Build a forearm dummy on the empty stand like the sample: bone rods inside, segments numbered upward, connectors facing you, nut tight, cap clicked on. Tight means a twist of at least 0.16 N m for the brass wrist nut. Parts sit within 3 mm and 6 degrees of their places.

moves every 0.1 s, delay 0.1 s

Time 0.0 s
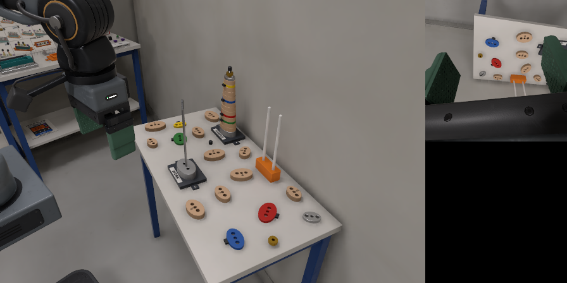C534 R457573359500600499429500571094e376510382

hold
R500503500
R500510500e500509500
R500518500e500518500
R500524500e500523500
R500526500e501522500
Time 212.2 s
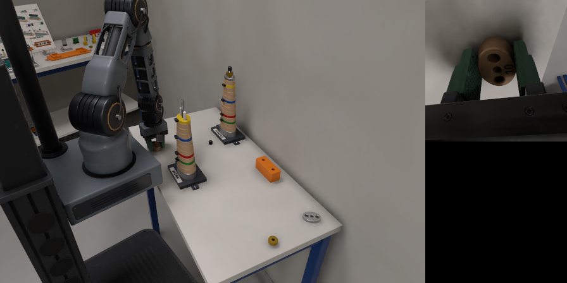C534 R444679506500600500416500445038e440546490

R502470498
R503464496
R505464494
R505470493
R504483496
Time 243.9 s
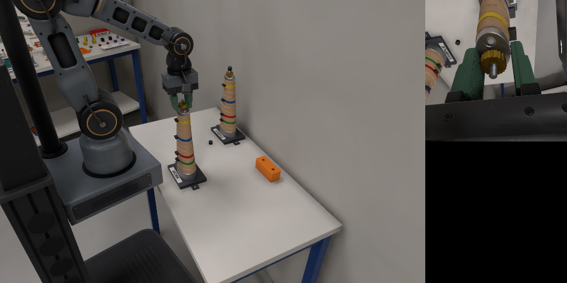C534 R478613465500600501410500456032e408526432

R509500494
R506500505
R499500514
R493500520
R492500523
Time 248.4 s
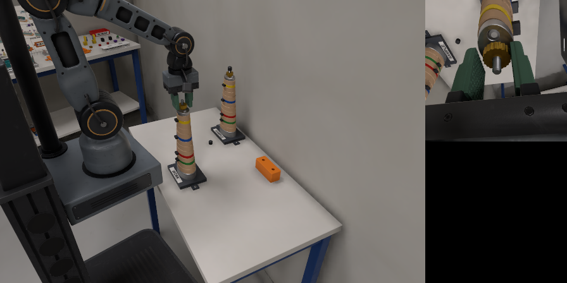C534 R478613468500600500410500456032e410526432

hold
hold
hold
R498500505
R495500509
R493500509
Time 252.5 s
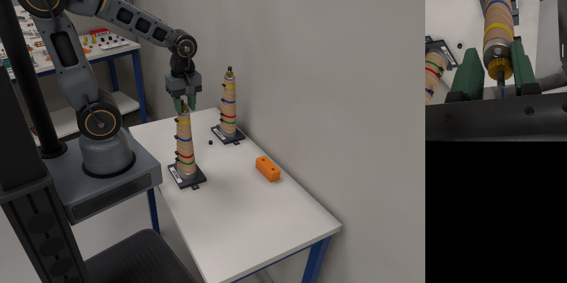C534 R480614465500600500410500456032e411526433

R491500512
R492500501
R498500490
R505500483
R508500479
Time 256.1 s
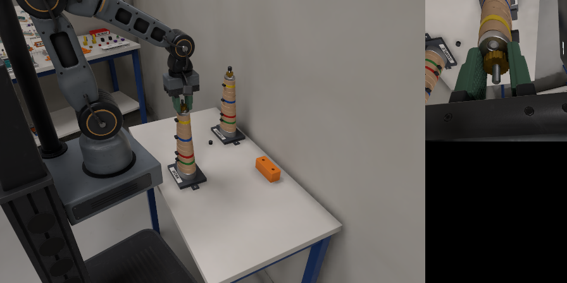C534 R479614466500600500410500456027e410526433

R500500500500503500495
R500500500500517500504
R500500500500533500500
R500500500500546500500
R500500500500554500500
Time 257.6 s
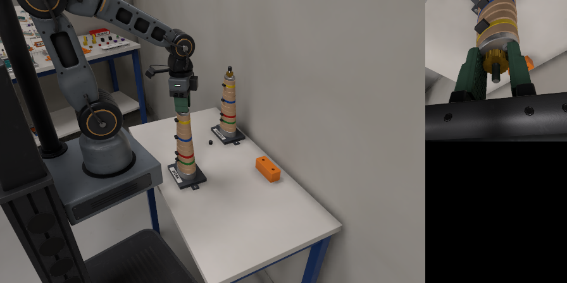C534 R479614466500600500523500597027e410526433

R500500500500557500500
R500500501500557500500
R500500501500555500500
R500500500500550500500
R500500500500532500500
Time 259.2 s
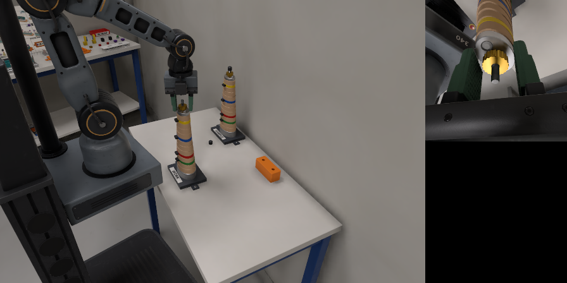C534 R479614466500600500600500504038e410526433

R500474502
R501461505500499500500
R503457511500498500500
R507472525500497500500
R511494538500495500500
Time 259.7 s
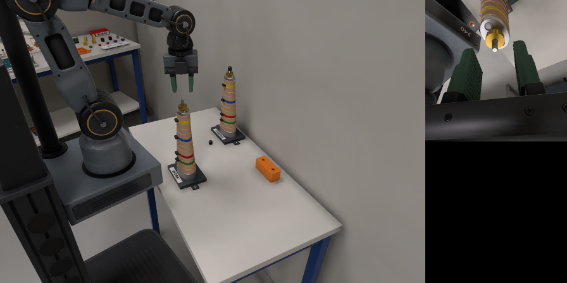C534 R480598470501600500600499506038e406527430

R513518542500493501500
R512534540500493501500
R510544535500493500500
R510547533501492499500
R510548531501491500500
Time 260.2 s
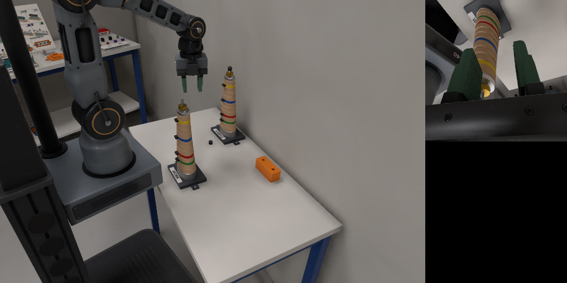C534 R485611490500600499598500518038e424525440

R510548529501491500500
R512551525501492500500
R513552520501492499500
R514553518500492499500
R514553518500492500500
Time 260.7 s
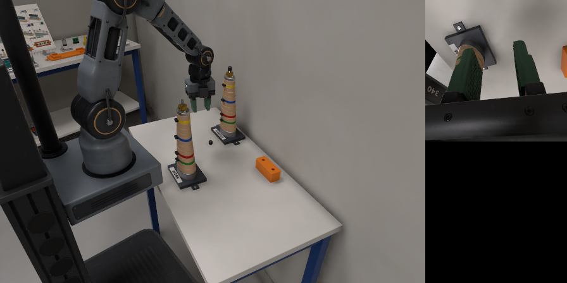C534 R491637503500600500595500532038e443529457

R513553519501493500500
R513552519501494499500
R512551519501495499500
R510547518500496500500
R507538513
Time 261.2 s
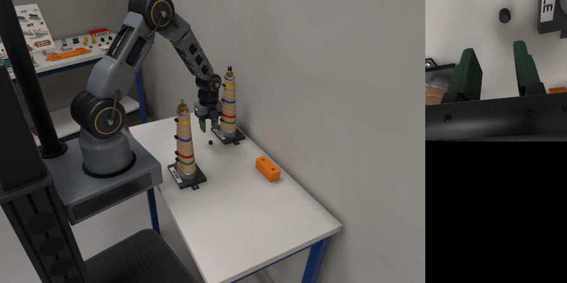C534 R498664513500600500590501543038e460544475

R505528508
R503516504501500499500
hold
hold
hold
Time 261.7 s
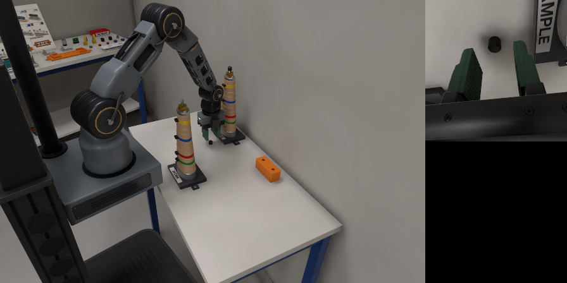C534 R500674516500600500590500544038e466553481

R499508499
R499516499
R499518500
R500514500
R500508500
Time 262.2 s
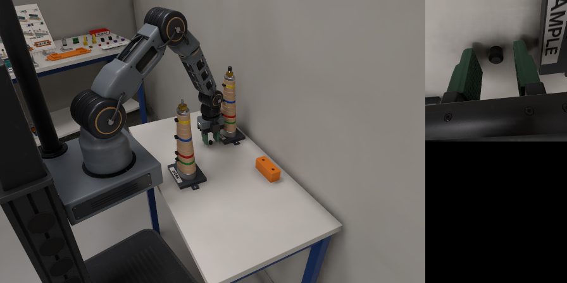C534 R499679515500600500590500544038e468556483

R500503500
hold
hold
R500500500500500500462
hold
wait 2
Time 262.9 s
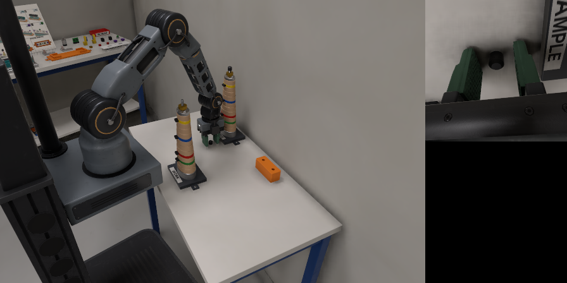C534 R499681515500600500590500544035e468558484

hold
hold
hold
hold
R500495500
R500486500
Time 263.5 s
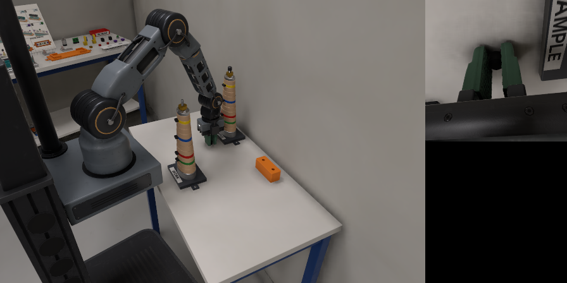C534 R499681515500600500590500544015e468558484

R499475497
R497466493
R495465490
R494468489
R496478491
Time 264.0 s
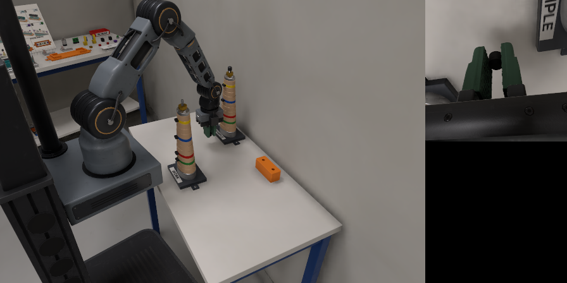C534 R498668513500600500590499544015e463548478

R498489495
hold
hold
hold
hold
R498486495
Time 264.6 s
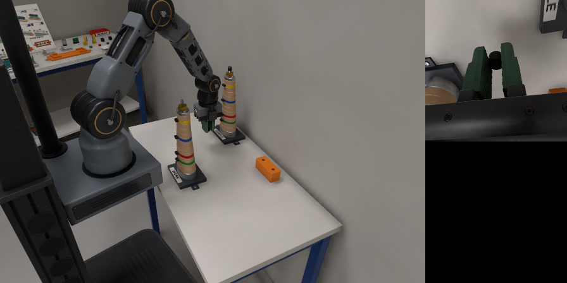C534 R497662511500600500590500544015e460544475

R495471489
R492459483
R490455481
R490453479
R490452478
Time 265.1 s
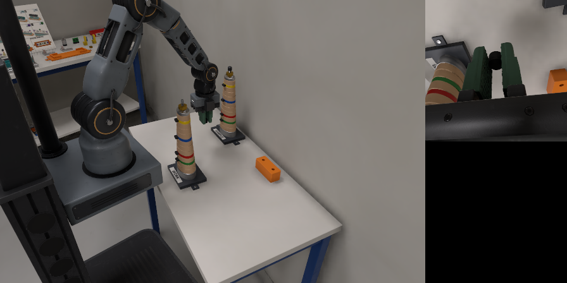C534 R494647505500600501590499544015e451535465

R491451477
R490452477
R490452476
R490453475
R490454474
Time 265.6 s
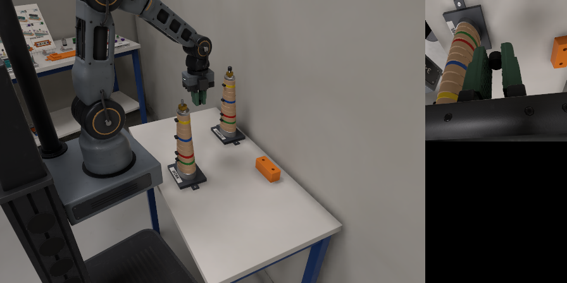C534 R489621493501600501590499544015e433526447

R489456471
R487460467
R485468463
R485485462
R485502464
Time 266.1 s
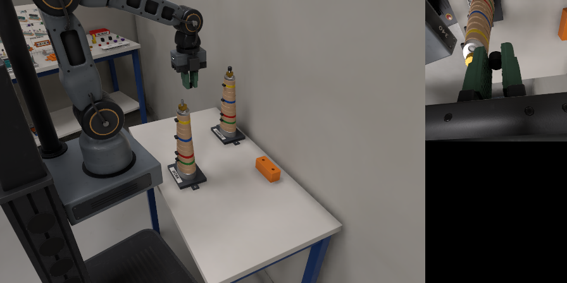C534 R483600477501600501590499543015e414525433

R490513476
R495515488
R499511496
hold
hold
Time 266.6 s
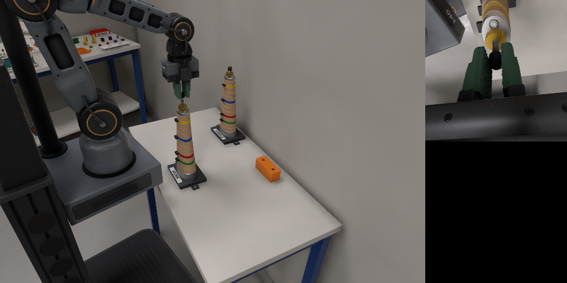C534 R479604466500600500590500543015e406527431

hold
R501502501
R500504501
R500505500
R500505500
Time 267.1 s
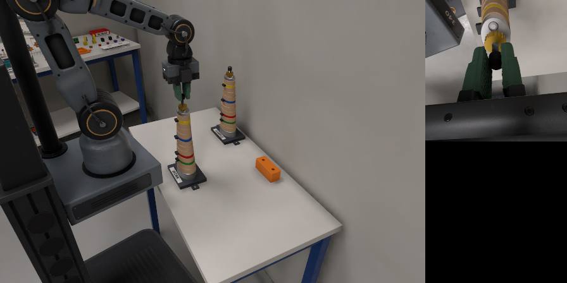C534 R479605466500600500590500543015e406527431

R500506500
R500506500
R500506500
R500505500
R500506500
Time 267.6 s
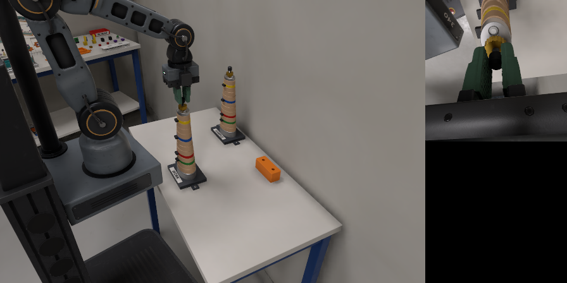C534 R479608466500600500590500543015e407527431

R500508500
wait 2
R501504500
R501501500
R501499500
hold
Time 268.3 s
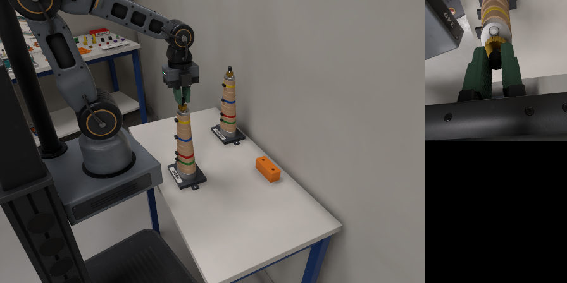C534 R479608466500600500590500544015e407527431

hold
R501498500500500500530
hold
hold
R500500500
hold
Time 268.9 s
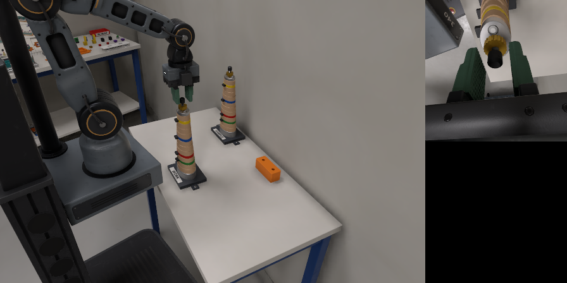C534 R479607466500600500590500544034e407527431

hold
R500498500
R499490500
R499480500
R497471499
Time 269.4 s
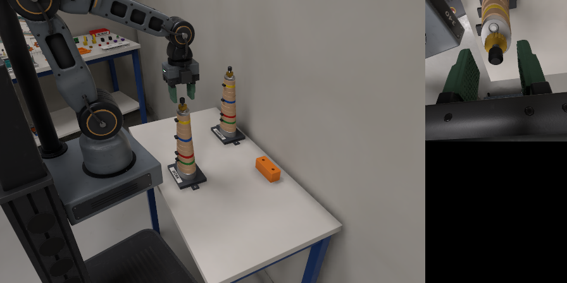C534 R479605466500600500590500543045e407527431

R495466497
R491466495
R488470493
R487476493
R489483494
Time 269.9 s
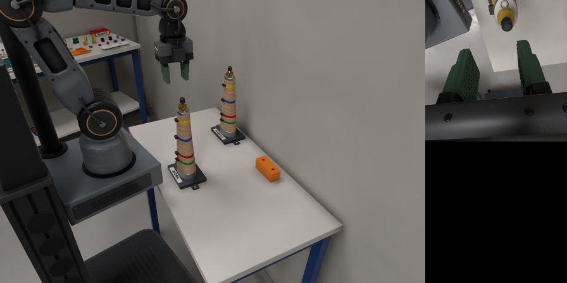C534 R474588464500600500590500543045e399529427

R494492497
R498498499
hold
R500500500
hold
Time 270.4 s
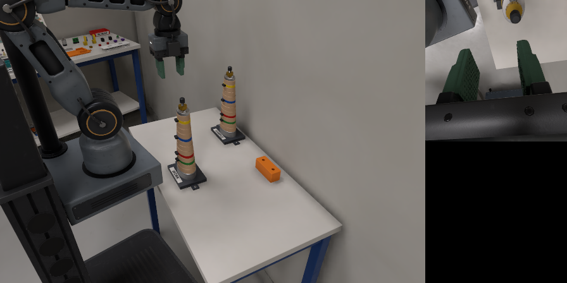C534 R472585463500600500590500543045e395531426

hold
hold
hold
hold
hold
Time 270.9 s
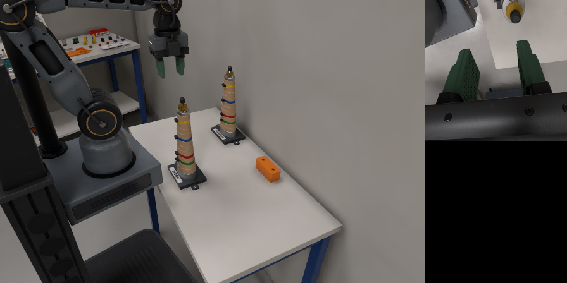C534 R472585463500600500590500543045e395531426

done
